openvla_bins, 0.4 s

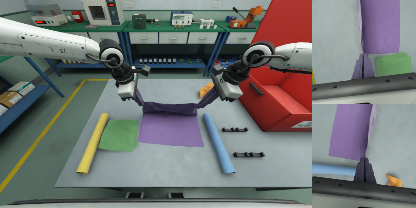R 218 4 496, -25 55 80, 0 -82 57, 2. L -72 -5 505, 21 52 83, 0 85 -53, 2. Base. Head 0 48. Camera 1299, 0 -67 -74

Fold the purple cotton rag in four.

129 163 115 145 119 133 4 127 160 117 152 128 128 1 128 128 128 128 128
